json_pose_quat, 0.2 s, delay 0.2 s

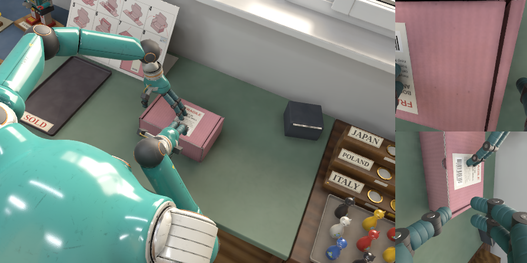R 417 -50 925, 78 3 -62, 62 1 78, 22, tips 0 -20 146, 12 19 147, -12 19 146. L 569 79 830, 3 -26 -97, 4 97 -26, 126, tips 0 75 145, 12 -77 145, -12 -77 145. Base. Camera -273 -330 1861, 61 20 -77, 44 -89 11
{"right": {"position": [0.417, -0.050, 0.925], "rotation": [0.300, 0.629, 0.644, 0.315], "gripper": 0.022, "thumb": [0.000, -0.020, 0.146], "index": [0.012, 0.019, 0.147], "middle": [-0.012, 0.019, 0.146]}, "left": {"position": [0.569, 0.079, 0.830], "rotation": [0.015, 0.017, 0.991, -0.130], "gripper": 0.126, "thumb": [0.000, 0.075, 0.145], "index": [0.012, -0.077, 0.145], "middle": [-0.012, -0.077, 0.145]}, "base": [0.000, 0.000, 0.000]}

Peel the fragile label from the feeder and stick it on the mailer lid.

{"right": {"position": [0.419, -0.050, 0.924], "rotation": [0.301, 0.630, 0.643, 0.315], "middle": [-0.012, 0.019, 0.147]}, "left": {"position": [0.564, 0.072, 0.840], "rotation": [0.012, 0.018, 0.993, -0.119], "thumb": [0.000, 0.076, 0.145], "index": [0.012, -0.074, 0.146], "middle": [-0.012, -0.073, 0.146]}}
